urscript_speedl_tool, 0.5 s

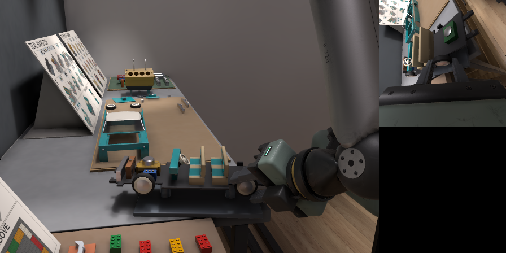R 96 265 513, -48 50 72, 71 71 -2, 38. Base. Camera 323, 0 30 95, 100 0 0

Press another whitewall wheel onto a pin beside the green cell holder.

speedl(in_tool([-0.001, 0.004, -0.006, 0.00, -0.01, -0.01]), a=5)
rq_move(132)
set_base([0.000, 0.000, 0.000])
